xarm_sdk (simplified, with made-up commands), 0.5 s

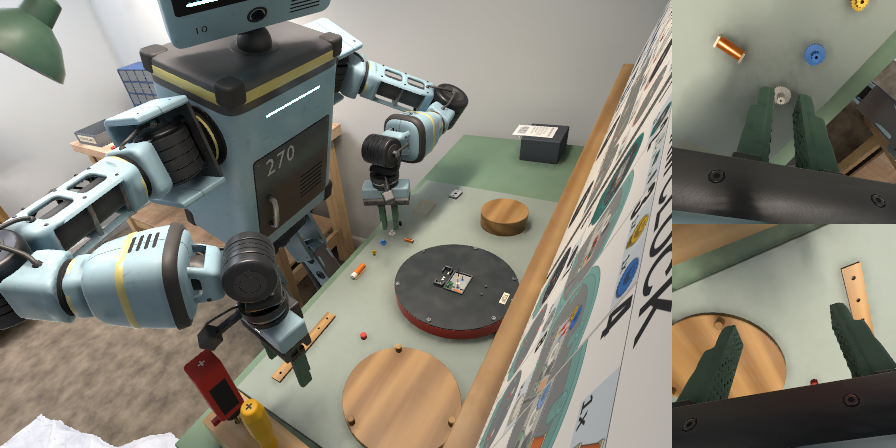R 356 -372 129, -1 0 -100, -99 15 1, 70. L 260 111 48, 0 -1 -100, -92 -39 0, 17. Base. Camera 722 -583 651, -56 60 -57, 80 58 -18
right.set_servo_cartesian([355.7, -371.5, 128.9, 179.6, -0.3, -98.9])
right.set_gripper_position(540)
left.set_servo_cartesian([259.6, 110.9, 47.5, 179.8, -0.6, -67.1])
left.set_gripper_position(130)
base.move(0.0, 0.0, 0.0)

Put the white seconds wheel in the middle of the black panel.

right.set_servo_cartesian([355.7, -371.5, 128.8, 179.6, -0.3, -98.8])
left.set_servo_cartesian([260.3, 111.6, 33.3, 179.9, -0.1, -67.6])
